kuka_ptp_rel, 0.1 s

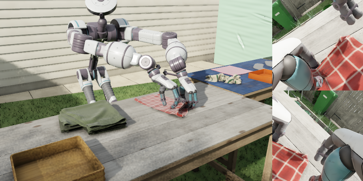R joints 123 17 -106 55 79 -39 30, 1048 -23 877, 11 1 -99, 94 32 11, 41, tips 22 27 153, 30 88 154, 6 88 155. L joints 117 25 -98 61 63 -54 52, 1014 135 819, -2 0 -100, -100 -7 2, 3, tips 22 -50 150, 29 -71 153, 6 -75 153. Torso joints 366. Base. Camera 2004 -803 1383, -81 48 -33, 52 86 -2

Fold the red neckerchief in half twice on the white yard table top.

R: GRIP(40.3)
L: PTP_REL {A1 -0.03, A2 -0.11, A3 0.08, A4 -0.30, A5 0.12, A6 0.03, A7 -0.24}
L: GRIP(62.6)
L: SET_thumb({thumb_x -0.1, thumb_y 4.6, thumb_z -0.4})
L: SET_middle({middle_x 0.2, middle_y -8.7, middle_z -0.3})
